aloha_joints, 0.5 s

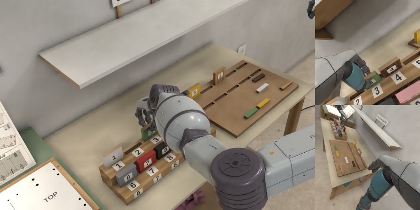R joints 11 62 39 118 88 -87 -19, 508 -531 1081, 0 0 -100, 83 55 0, 119, tips 21 -14 152, 30 130 154, 6 130 155. L joints 95 63 -83 94 59 -47 32, 808 390 906, 3 2 -100, -99 16 -3, 10, tips 21 -41 153, 31 -71 155, 5 -71 155. Torso joints 472. Base. Camera 98 1066 1824, 53 -55 -64, -75 -66 -7
[1.654, 1.099, -1.441, 1.649, 1.038, -0.821, 0.558, 0.08, 0.021, -0.041, 0.153, 0.031, -0.071, 0.155, 0.005, -0.071, 0.155, 0.186, 1.090, 0.685, 2.051, 1.537, -1.527, -0.339, 1.00, 0.021, -0.014, 0.152, 0.030, 0.130, 0.154, 0.006, 0.130, 0.155, 0.472, 0.000, 0.000, 0.000]

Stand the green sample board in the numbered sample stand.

[1.650, 1.098, -1.441, 1.647, 1.034, -0.817, 0.559, 0.13, 0.021, -0.037, 0.153, 0.030, -0.075, 0.155, 0.005, -0.074, 0.155, 0.186, 1.089, 0.685, 2.052, 1.537, -1.527, -0.339, 1.00, 0.021, -0.014, 0.152, 0.030, 0.130, 0.154, 0.006, 0.130, 0.155, 0.472, 0.000, 0.000, 0.000]
